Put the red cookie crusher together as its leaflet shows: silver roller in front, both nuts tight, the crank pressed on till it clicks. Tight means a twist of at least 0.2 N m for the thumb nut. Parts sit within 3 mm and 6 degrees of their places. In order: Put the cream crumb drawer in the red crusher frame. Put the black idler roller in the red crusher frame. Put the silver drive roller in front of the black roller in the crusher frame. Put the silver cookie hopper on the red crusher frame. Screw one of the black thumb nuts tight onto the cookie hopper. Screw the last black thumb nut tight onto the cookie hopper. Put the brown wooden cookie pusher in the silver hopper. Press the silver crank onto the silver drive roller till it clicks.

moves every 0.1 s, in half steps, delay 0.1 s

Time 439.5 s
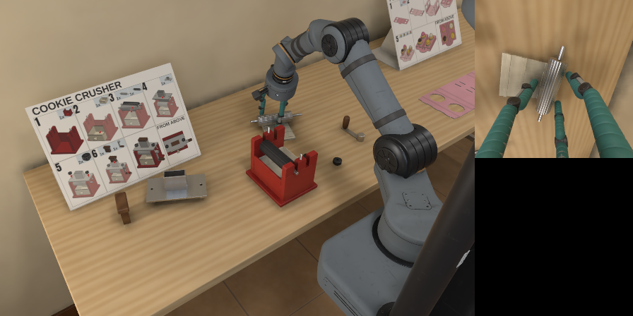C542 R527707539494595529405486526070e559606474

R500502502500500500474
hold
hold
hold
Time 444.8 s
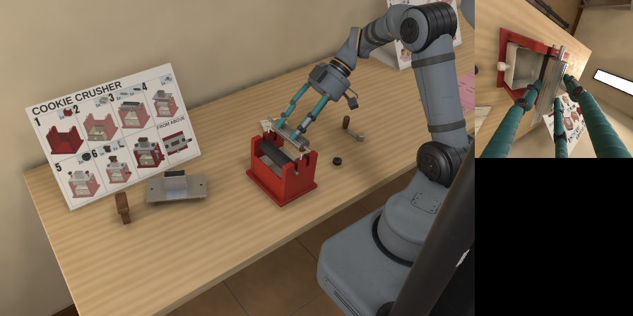C542 R532671470439567457522462410054e596589456

hold
R502504500500500502500
R502510502
R502512502
R502512502
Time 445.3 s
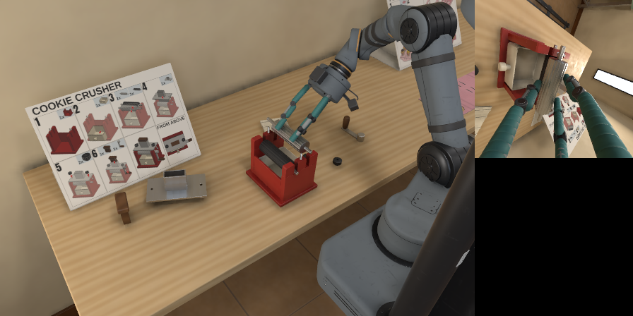C542 R532672471439567457522463410054e596590457

R500510500
R500508498
R500506500
hold
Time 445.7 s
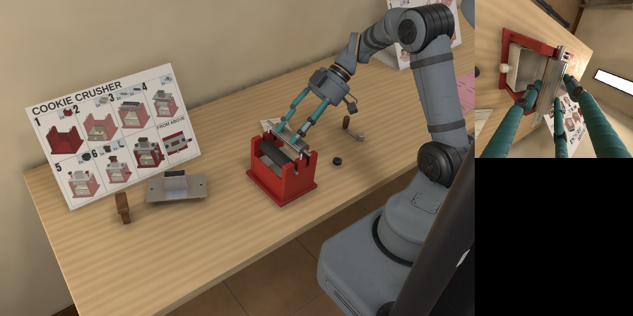C542 R532674471439567457522463410054e596591458

R502498500
hold
hold
R500510500
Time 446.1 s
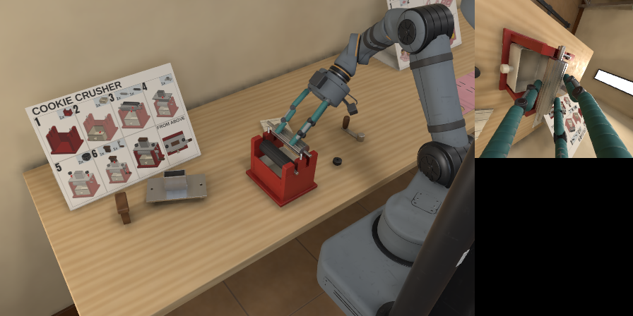C542 R532675471439567457522463410054e596591458

R500524500
R500532500
R502534500
R502530500
